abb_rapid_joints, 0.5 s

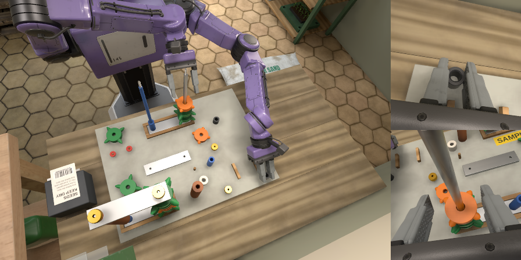R joints 146 -5 76 101 65 99 80, 425 101 196, 75 -13 -64, -17 -98 0, 65. L joints 79 40 108 72 38 61 16, 769 263 56, 77 -6 -64, -7 -100 0, 23. Torso joints 536. Base. Camera 785 -66 786, -34 22 -91, 42 91 6
T_ROB_R: MoveAbsJ [146.0,-5.0,76.3,100.5,65.5,98.9,80.0], vmax, fine, tool0;
T_ROB_R: g_MoveTo 65.3;
T_ROB_L: MoveAbsJ [78.7,40.5,107.9,72.0,37.7,61.4,15.6], vmax, fine, tool0;
T_ROB_L: g_MoveTo 22.7;
Set_torso [535.7];
Set_base [0.0,0.0,0.0];

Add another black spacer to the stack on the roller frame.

T_ROB_R: MoveAbsJ [146.6,1.4,77.3,84.6,69.6,94.0,53.8], vmax, fine, tool0;
T_ROB_L: MoveAbsJ [85.7,50.5,110.8,89.0,52.8,69.5,-0.7], vmax, fine, tool0;
T_ROB_L: g_MoveTo 0.0;
